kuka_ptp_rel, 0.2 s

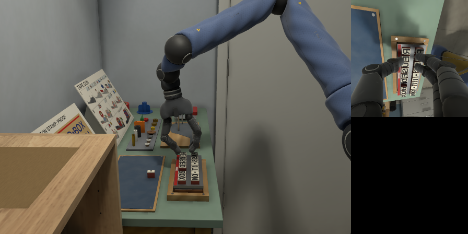R joints -2 135 -10 114 -65 46 -42, 489 -615 88, -16 11 -98, -92 35 20, 26, tips 0 -25 177, 15 24 178, -15 24 178. Torso joints 382. Base. Camera 875 383 523, -32 -90 -29, -94 34 -1

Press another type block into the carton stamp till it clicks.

PTP_REL {A1 1.16, A2 0.31, A3 -0.06, A4 2.25, A5 -0.39, A6 -1.60, A7 1.88}
GRIP(26.9)
